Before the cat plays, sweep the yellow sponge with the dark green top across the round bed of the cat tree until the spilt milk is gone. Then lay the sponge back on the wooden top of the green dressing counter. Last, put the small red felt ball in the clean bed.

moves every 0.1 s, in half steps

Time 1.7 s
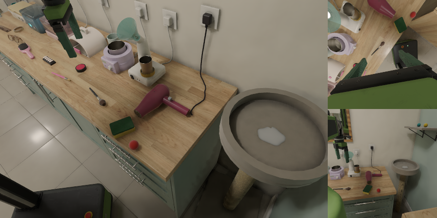C550 R414599409500600500510500400110e398532389

hold
R503500498500504497500
R509500491501510494500
R519498479501520487500
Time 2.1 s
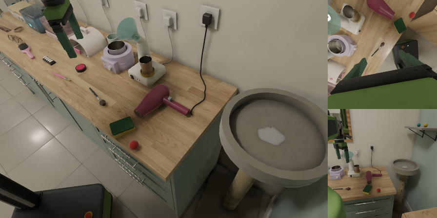C550 R414599408502600500506500400110e397532389

R530498466499534481500
R541494458497542475500
R547492456497548472500
R550488454496550471500
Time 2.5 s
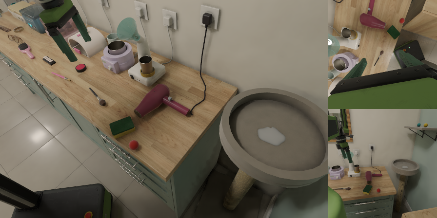C550 R420598402514599497484500401110e395532384

R550486454493552470500
R547482449489550471500
R542478445487550472500
R538476440483550473500
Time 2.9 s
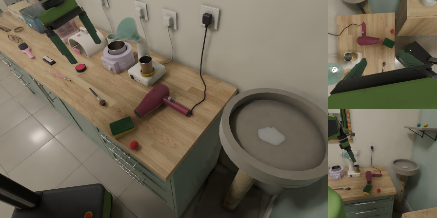C550 R430595391530594484451500413110e394532383

R537472439481552474500
R537468439480552475500
R537466441479550478500
R537462441478550479500
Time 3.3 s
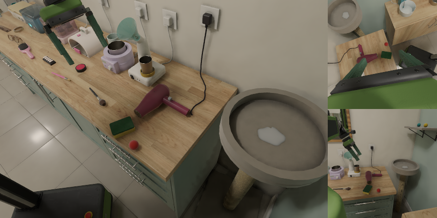C550 R436589381534586463426500432110e396532386

R536460444477548482500
R533462449477546485500
R527466456479538488500
R520474466484530492500
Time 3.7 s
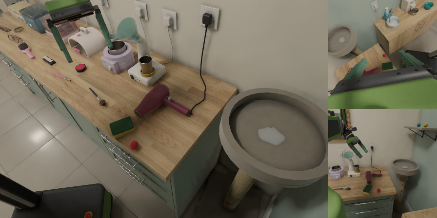C550 R442583372529577443411500455110e405532391

R512480476488520494500
R508486487493512497500
hold
hold
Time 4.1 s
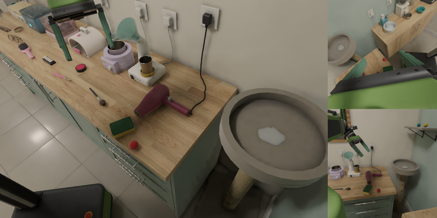C550 R443581370526574438408500461110e409531392

hold
hold
R500502500
R500508500e498510501
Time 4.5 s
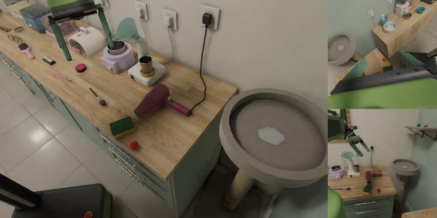C550 R443581370526574438408500461110e409531392

R500518500e498518501
R500528500e498530501
R500538500e500538500
R500546500e500546500
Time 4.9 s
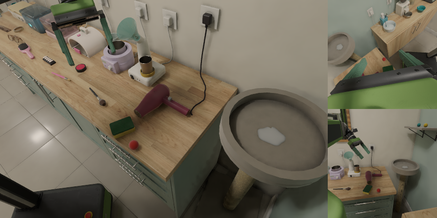C550 R443586369526574438408500461110e409536392

R500554500e500550497
R500562500e502554496
R500568500e503554493
R502566499e503554493
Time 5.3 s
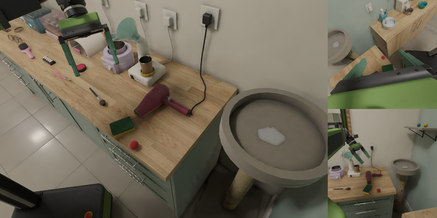C550 R443597369526575439408500461110e409545392

R502564499e502554496
R500560500e500554500
R500560500e500554500
R500560500e498554501
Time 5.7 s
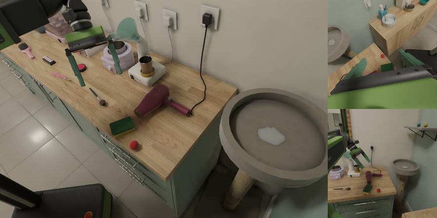C550 R443607369525576440408500461110e409555391

R500560500e500554500
R501560502e500554500
R501560502e500554500
R500560500e500554500
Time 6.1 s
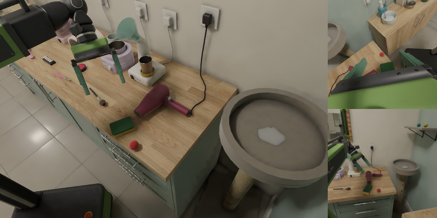C550 R443617370525575439408500461110e409565392

R500560500e499554498
R500560500e499554498
R500560500e499554498
R500560500e499554498
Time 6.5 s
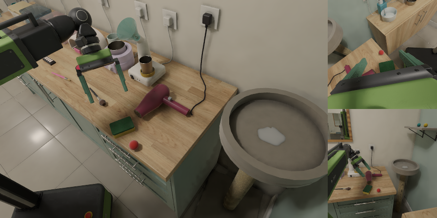C550 R443627370526575439408500461110e409575392

R500564500e500554497
R500562500e500554497
R500562500e500554497
R500560500e500554500
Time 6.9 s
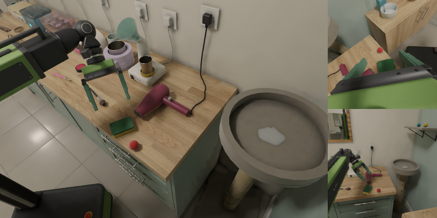C550 R443637370525576440408500461110e409585391

R500562500e499554498
R500560500e500554500
R500560500e500554500
R500560500e500554500
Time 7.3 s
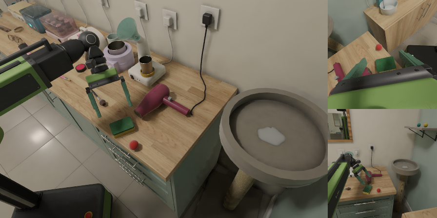C550 R443647370525575440408500461110e409595392

R500560500e500554500
R500556500e500554503
R500548500e499554506
R500538500e499544506
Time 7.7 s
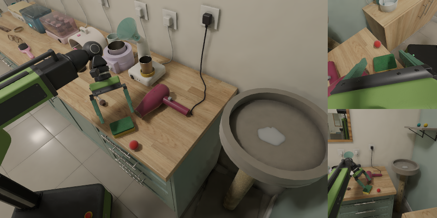C550 R443655370526575439408500461110e409605392

R500528500e500530503
R500516500e500516500
hold
hold
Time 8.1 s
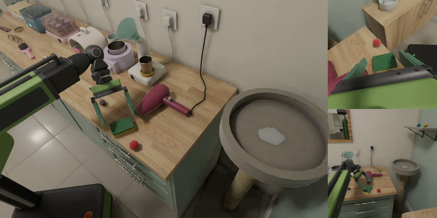C550 R443659370526574438408500461110e409609392

hold
R502504499
R502516499e500516500
R500534500e500534500
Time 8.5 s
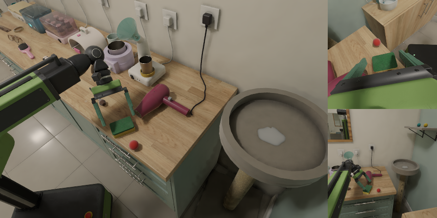C550 R443660369526574438408500461110e409610392

R500552500e502546499
R501560502e500554497
R500560500e502556499
R500550500e500554503
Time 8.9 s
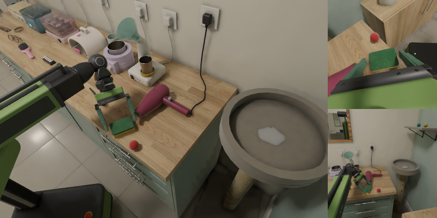C550 R443670370526575439408500461110e409619392

R500534500e500538503
hold
hold
hold
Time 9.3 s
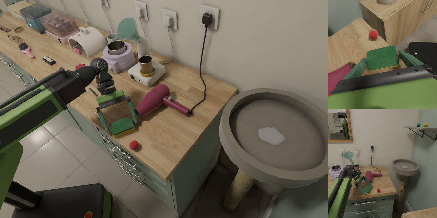C550 R443673370526574438408500461110e409624392

hold
R500500500500500500468
hold
hold
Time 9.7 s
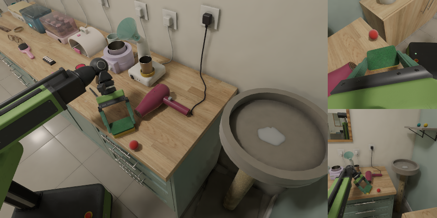C550 R443673370526574438408500461088e409624392

hold
hold
hold
hold
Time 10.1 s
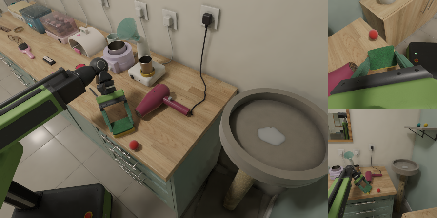C550 R443673370526574438408500461079e409624392

hold
R502498499
R502492499e500492500
R500478500e500480500
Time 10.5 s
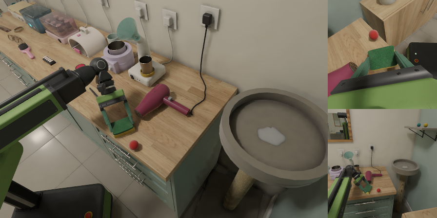C550 R443673370526574438408500461079e409623392

R500464500e500462500
R500448500e500454503
R500436500e499448506
R500432500e497446507
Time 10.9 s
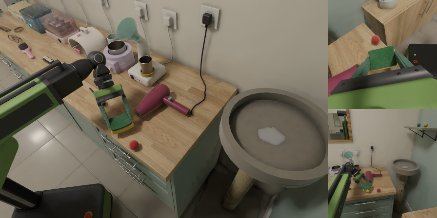C550 R443664370526574438408500461079e409616393

R500432500e499446506
R500438500e500446503
R500438500e500446503
R500440500e500446500
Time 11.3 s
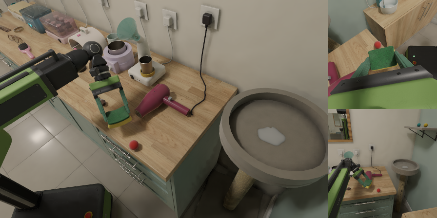C550 R443654370527573437408500461079e408606393

R500438500e501446502
R502440499e501446502
R502438499e501446502
R500438500e501446502
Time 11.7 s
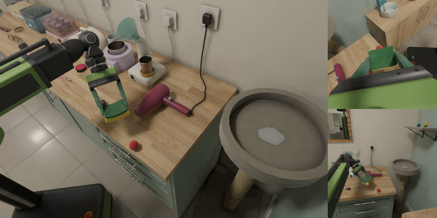C550 R443644369527573437408500461079e408596393

R500440500e500446503
R500446500e500446497
R500458500e503452493
hold
